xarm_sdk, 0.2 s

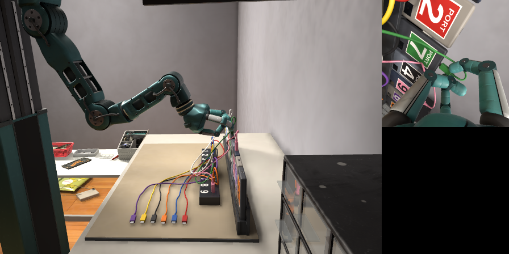R 667 45 165, 91 16 -38, 37 8 92, 24, tips 0 29 107, 14 8 136, -14 8 136. Base. Camera 759 -858 436, -23 93 -27, 97 24 -3
arm.set_servo_cartesian([667.3, 44.6, 164.7, 112.5, 0.6, 100.2])
arm.set_gripper_position(139)
arm.move_thumb(0.0, 29.2, 107.0)
arm.move_index(14.0, 8.1, 135.6)
arm.move_middle(-13.8, 7.9, 135.9)
base.move(0.0, 0.0, 0.0)

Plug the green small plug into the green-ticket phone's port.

arm.set_servo_cartesian([667.3, 44.6, 156.4, 113.2, 0.5, 100.2])
arm.set_gripper_position(50)
arm.move_index(-7.5, -4.4, 116.1)
arm.move_middle(8.3, -5.1, 115.0)
base.move(-0.1, 0.0, 0.0)
